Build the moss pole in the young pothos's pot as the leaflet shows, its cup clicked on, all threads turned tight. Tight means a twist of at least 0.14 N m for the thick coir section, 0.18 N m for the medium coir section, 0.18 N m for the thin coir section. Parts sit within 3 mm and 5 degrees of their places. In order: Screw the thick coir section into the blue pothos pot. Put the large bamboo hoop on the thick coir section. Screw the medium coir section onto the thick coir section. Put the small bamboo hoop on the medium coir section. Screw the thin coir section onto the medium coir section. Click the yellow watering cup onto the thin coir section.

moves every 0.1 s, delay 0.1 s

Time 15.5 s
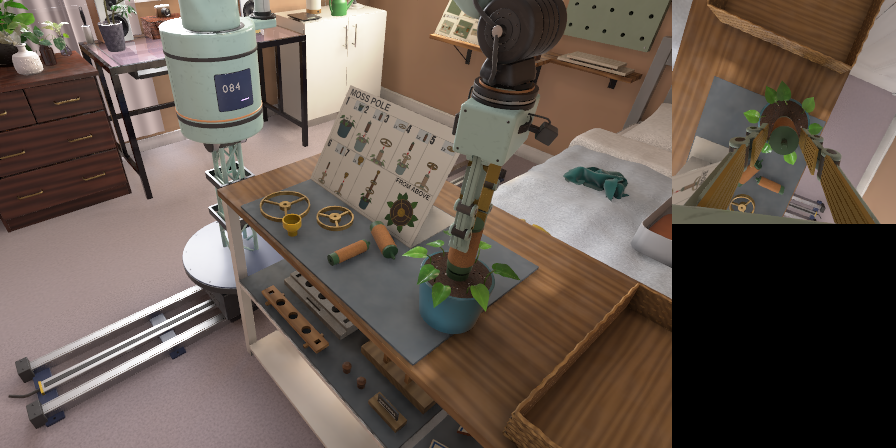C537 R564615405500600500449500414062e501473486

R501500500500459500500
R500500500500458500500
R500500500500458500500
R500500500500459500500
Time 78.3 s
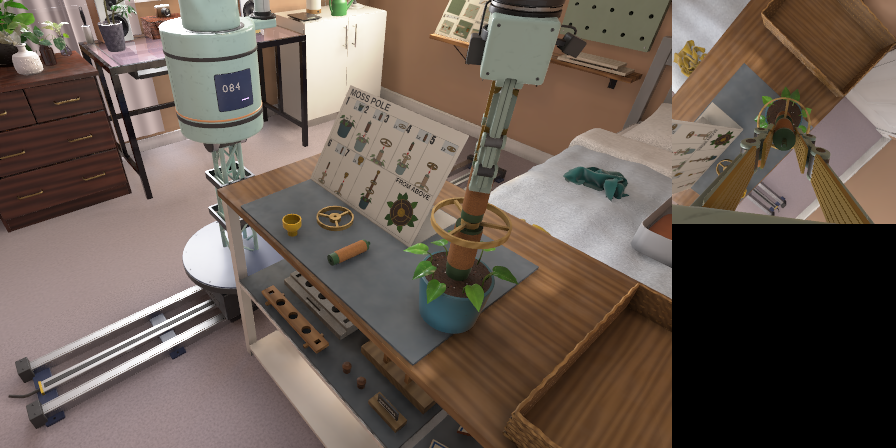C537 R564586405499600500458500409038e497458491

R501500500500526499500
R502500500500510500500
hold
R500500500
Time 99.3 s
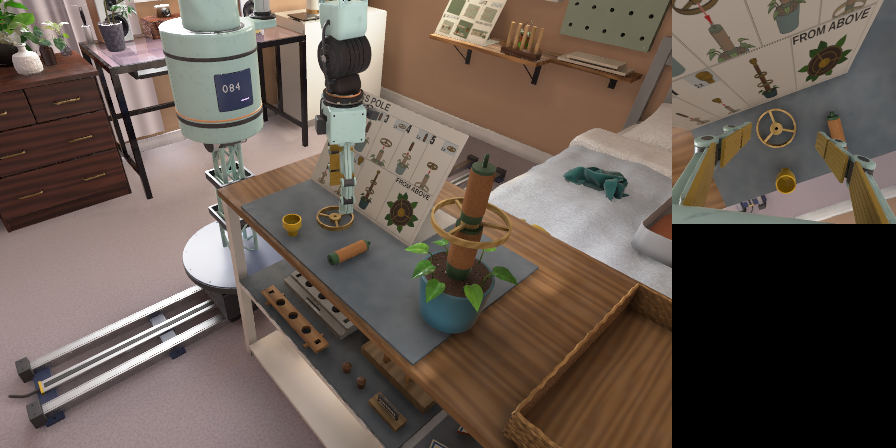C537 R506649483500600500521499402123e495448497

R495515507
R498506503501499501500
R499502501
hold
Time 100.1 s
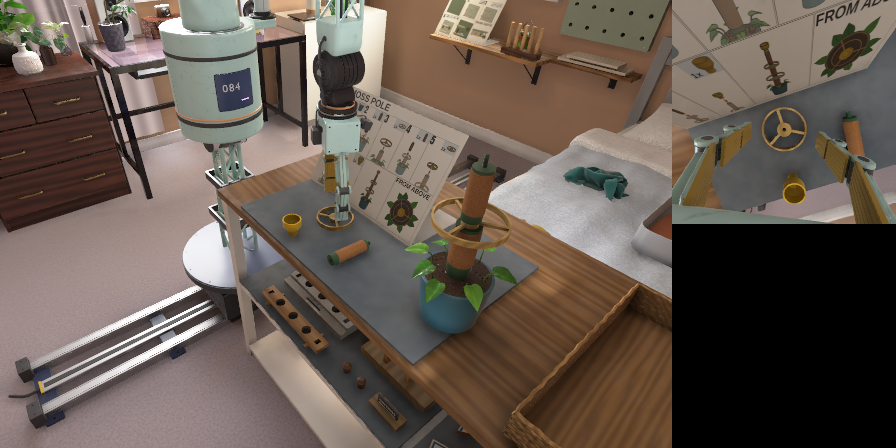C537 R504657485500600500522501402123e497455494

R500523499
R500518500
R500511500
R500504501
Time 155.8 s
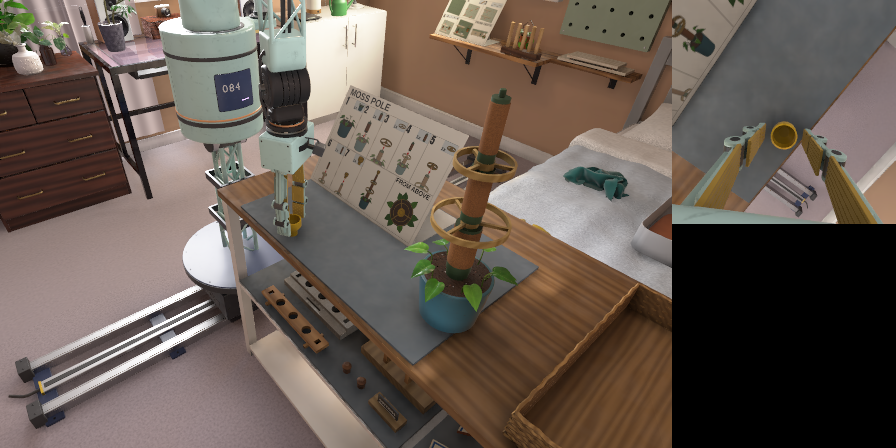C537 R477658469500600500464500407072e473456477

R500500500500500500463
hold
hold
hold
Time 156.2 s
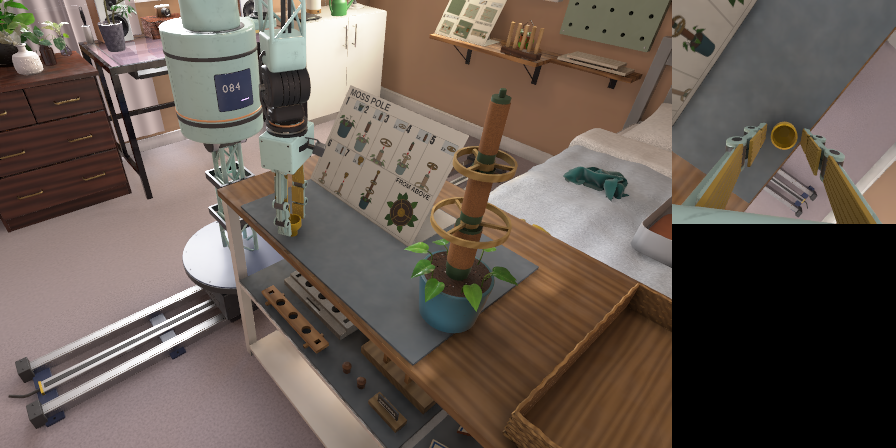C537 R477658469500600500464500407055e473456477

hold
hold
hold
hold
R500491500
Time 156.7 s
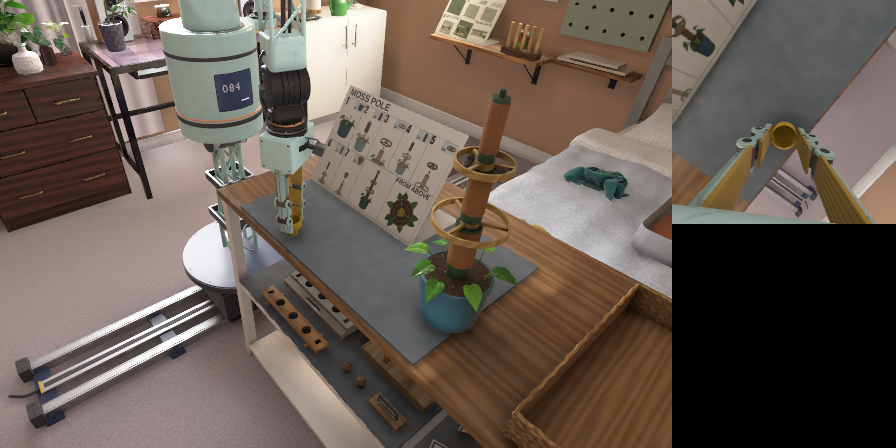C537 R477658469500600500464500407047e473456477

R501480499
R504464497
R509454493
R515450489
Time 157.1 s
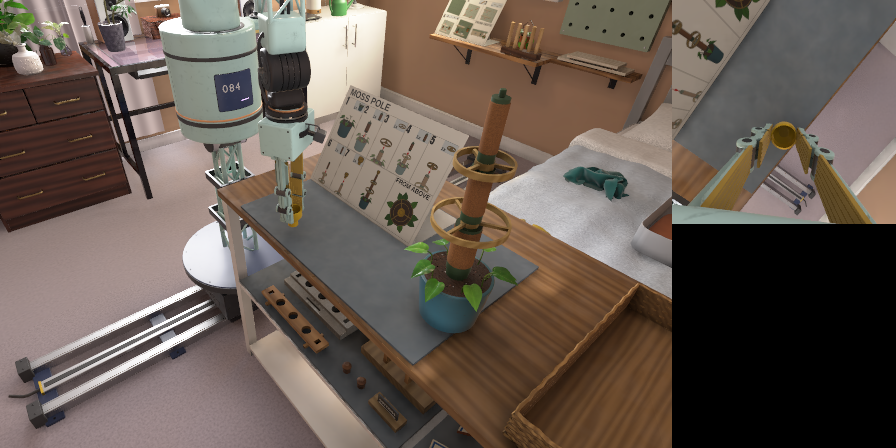C537 R478645468500600500464500407047e470443484

R519451486
R523453484
R525453482
R527455481
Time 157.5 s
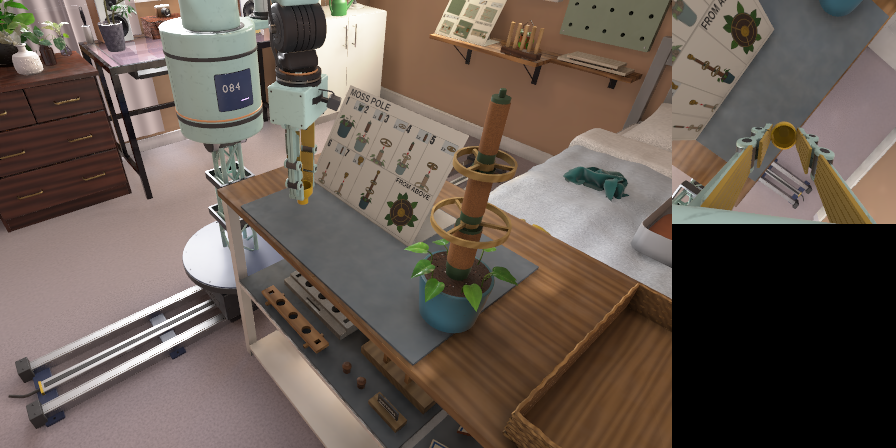C537 R487624462500600500464500407047e468428496

R528457480
R529457480
R529457479
R530458478
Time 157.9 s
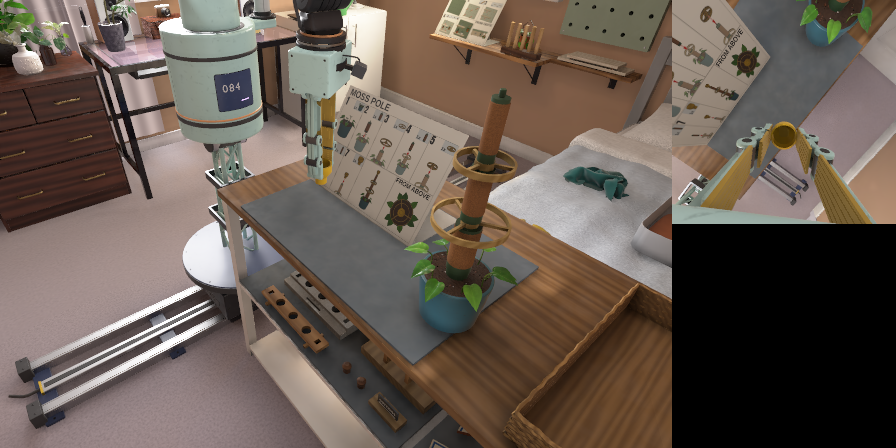C537 R498606453499600500464500407047e468420504

R530459478
R531460478
R531460478
R532460477
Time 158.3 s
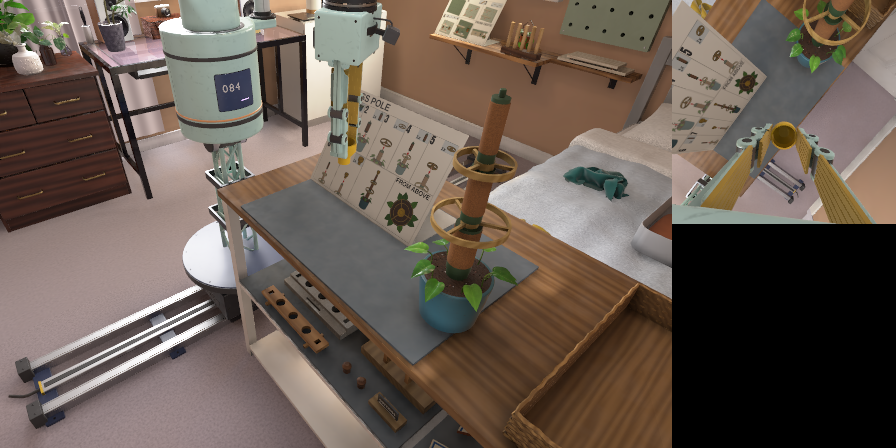C537 R511588444499600501464500407047e469416510

R532461477
R533462477
R533462477
R533462477
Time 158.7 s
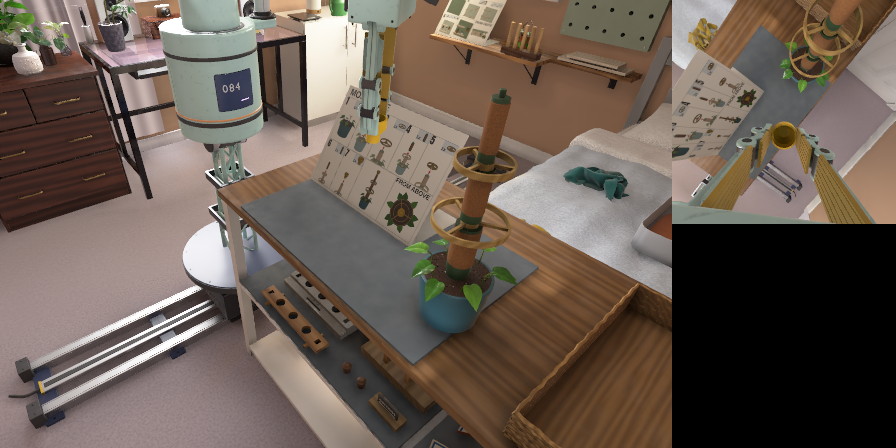C537 R524571435499600501464500407047e472416511

R533462476
R533462476
R533463476
R534464476
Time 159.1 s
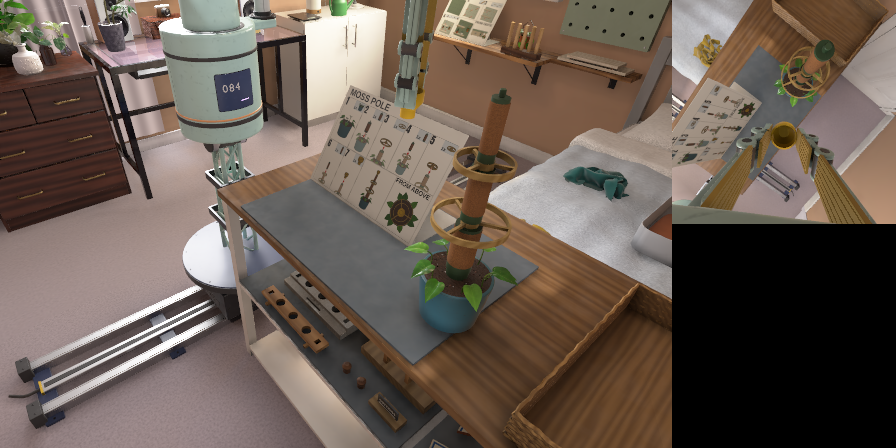C537 R537555425499600501464501407047e476419510

R534464476
R535465475
R535466475
R536470475
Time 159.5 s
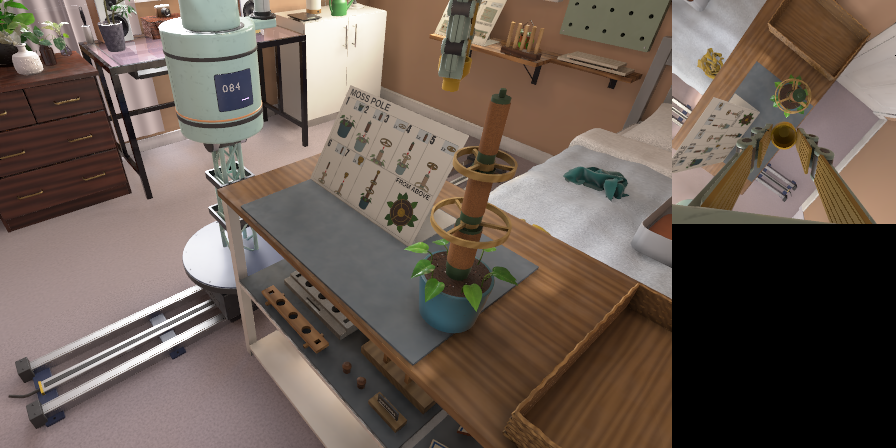C537 R551539414499600501464501407047e483428505

R534476477
R528490481
R521505485
R512512491
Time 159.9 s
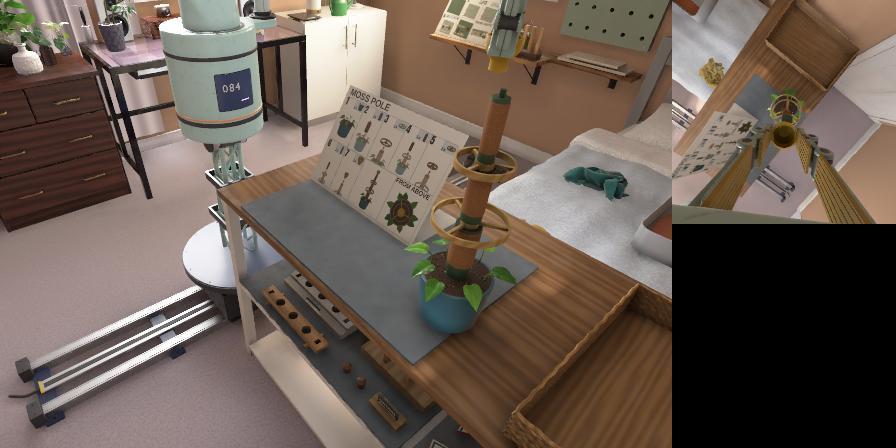C537 R563534406499600501464501407047e491443498

R505511497
R500506500
R500502500
hold
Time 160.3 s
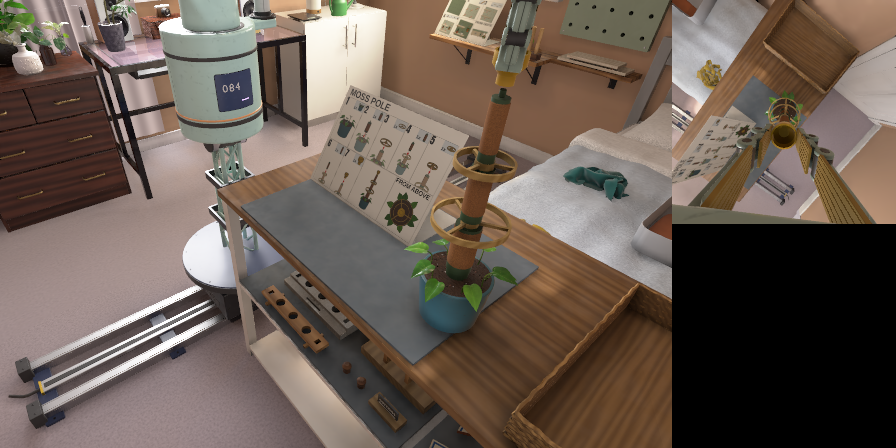C537 R564537405500600500464500407047e491444498

hold
R500501500
R500504500
R500506500
R500506500
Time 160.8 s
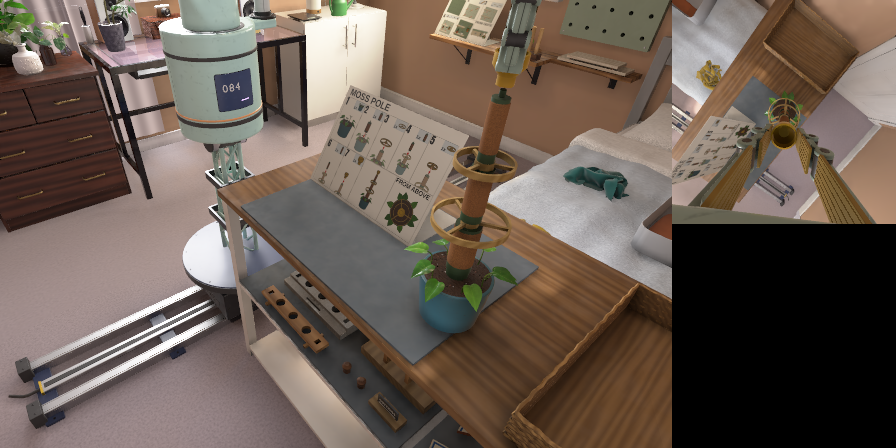C537 R564538405500600500464500407047e492444498

R500505500
R500505500
R501505500
R500504500
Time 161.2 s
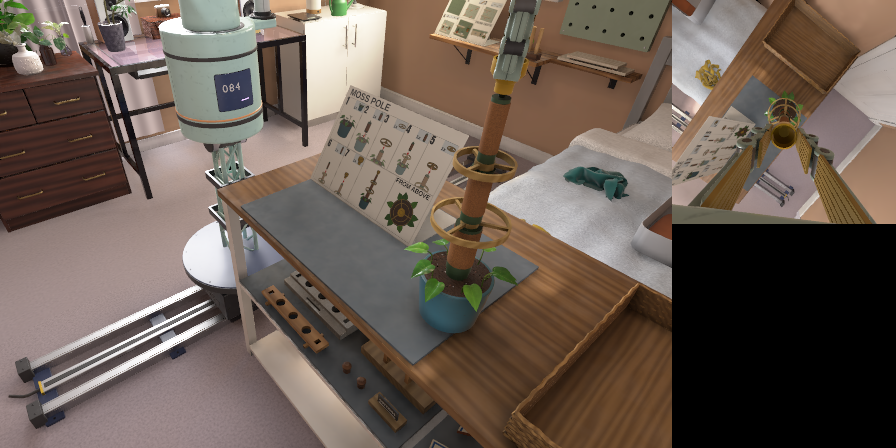C537 R564540405500600500464500407047e492444497

R500503500
hold
hold
R500502500
R500504500
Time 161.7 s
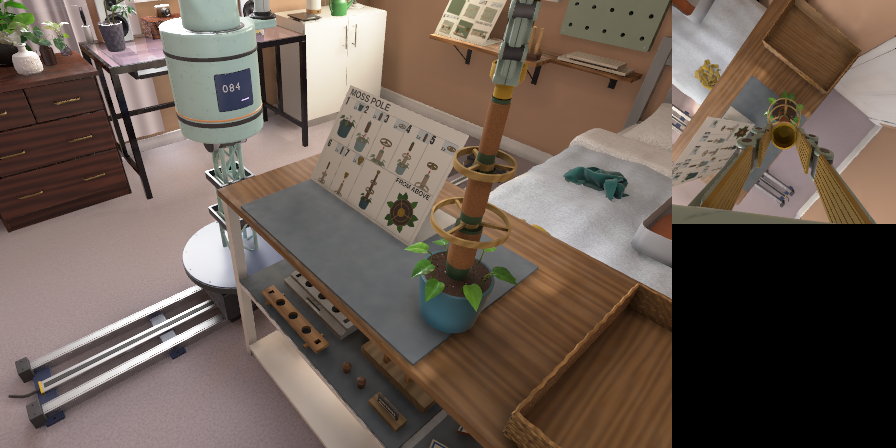C537 R564541405500600500464500407047e492444497

R500505500
R500507500
R500508500
R500509500
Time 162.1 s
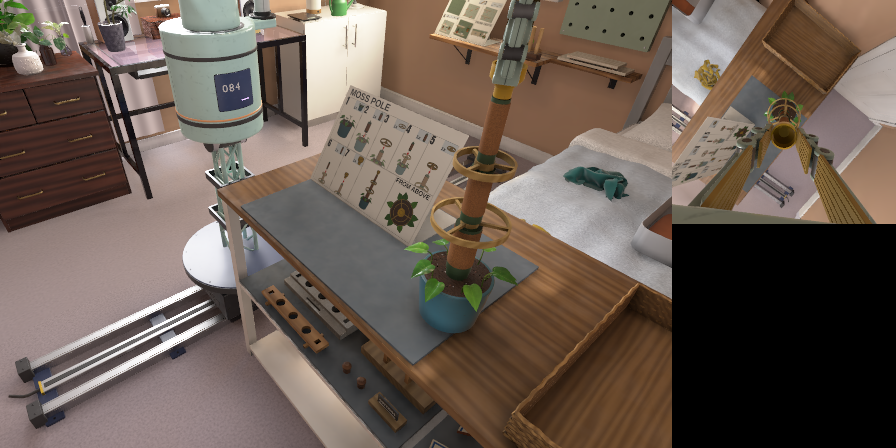C537 R564542405500600500464500407047e492444498

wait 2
R501505500
R501502500
R500500500
R500498500
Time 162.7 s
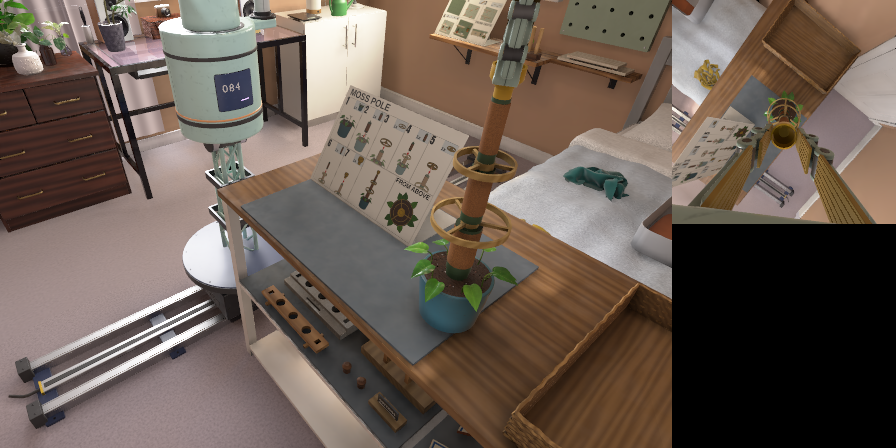C537 R564542405500600500464500407047e492444497

hold
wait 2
R500499501
R500500501500500500525
hold
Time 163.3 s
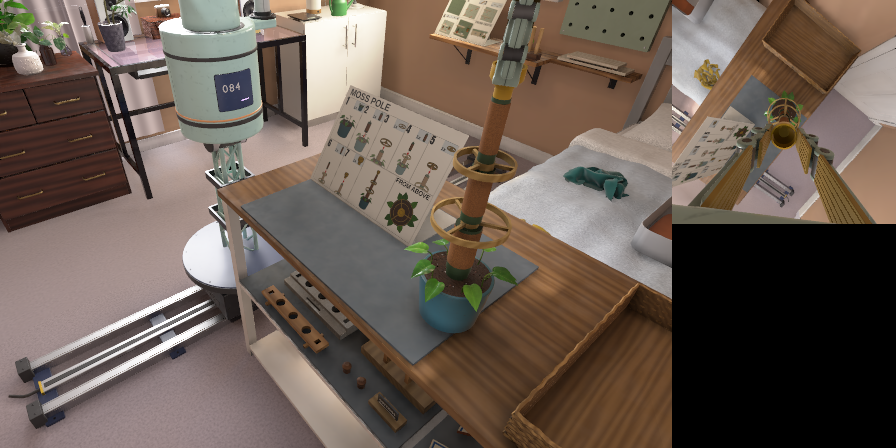C537 R564542405500600500464500407048e492444498

hold
hold
R500499500
R500492500
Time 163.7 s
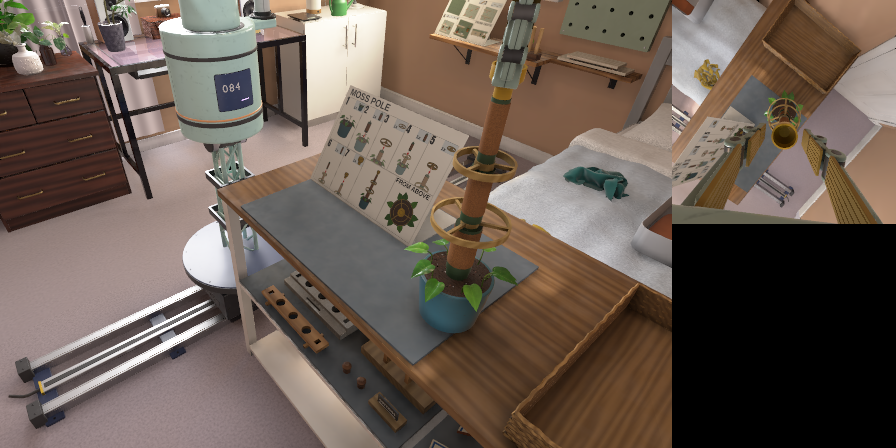C537 R564542405500600500464500407072e492444498

R499484501
R493475508
R486472517
R478477527
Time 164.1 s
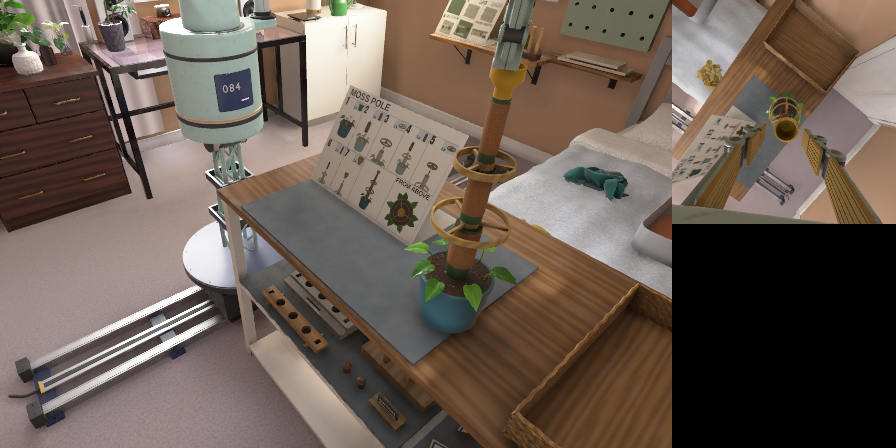C537 R561533409500600500464500407072e489437501

R473487533
R471495536
R471497536
R474498533
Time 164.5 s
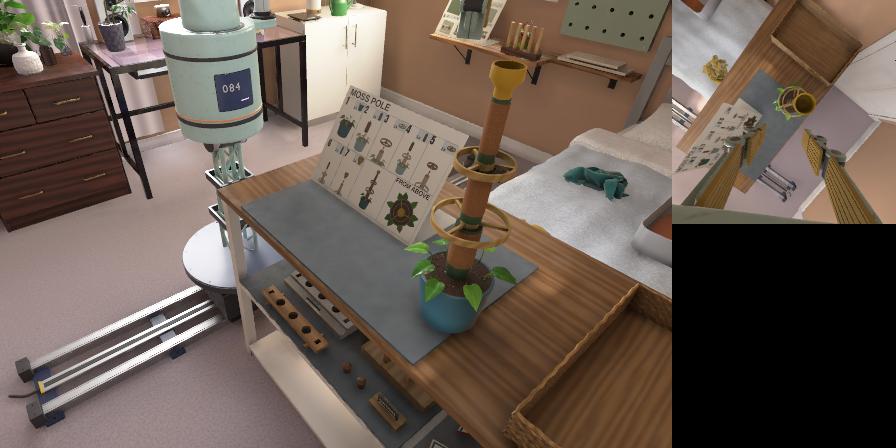C537 R550529423501600499464499407072e478417515

R478499528
R485500520
R491500512
R496500504
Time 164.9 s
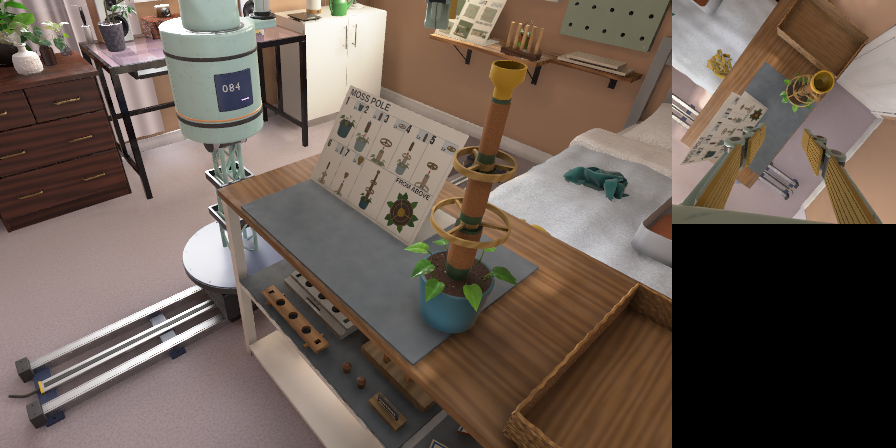C537 R543529433501600499464499407072e473409522

R499500501
hold
hold
hold
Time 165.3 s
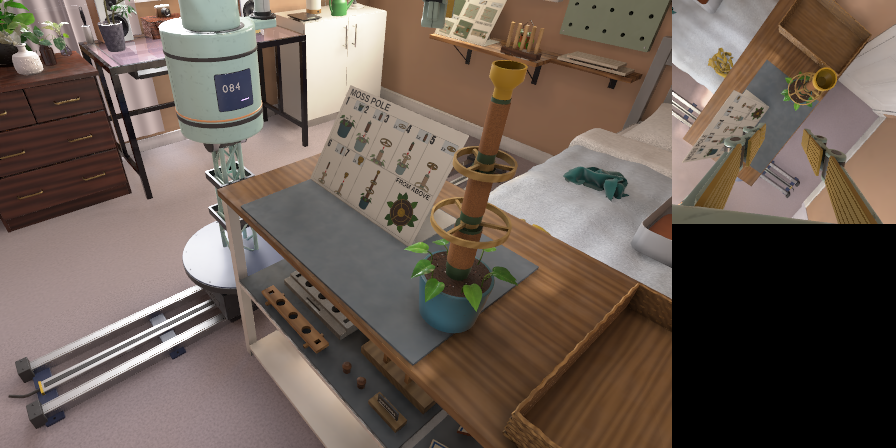C537 R542529433500600500464500407072e473409522

hold
hold
hold
hold
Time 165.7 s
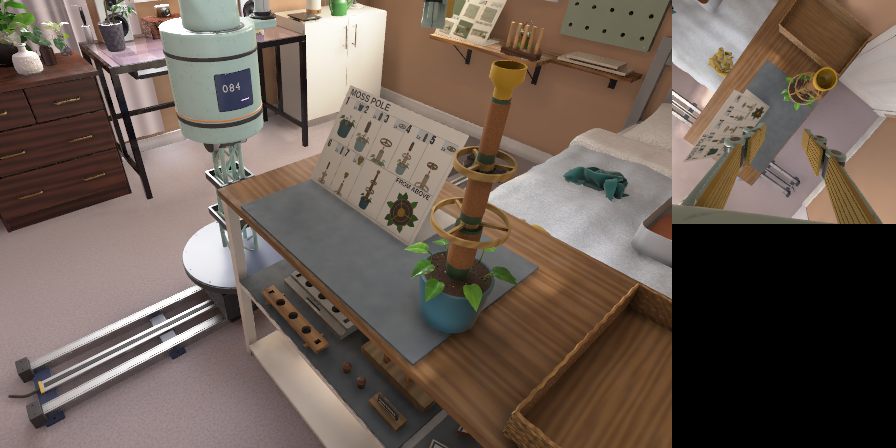C537 R542529433500600500464500407072e473409521

hold
hold
hold
hold
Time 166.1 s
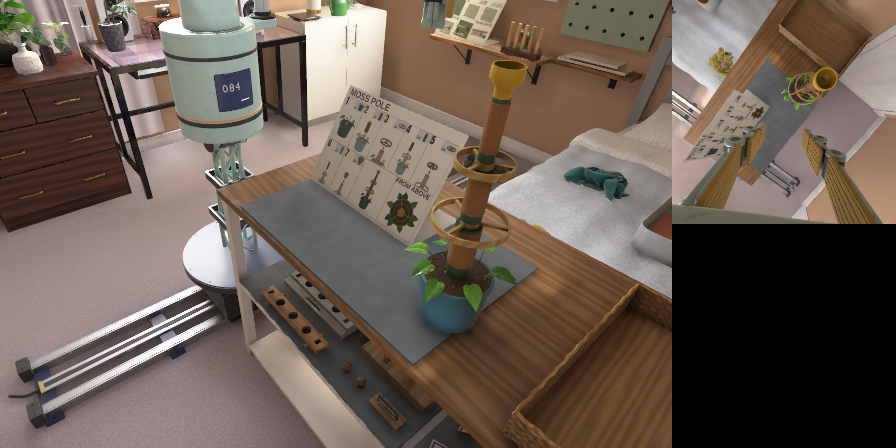C537 R542529433500600500464500407072e473409521

done
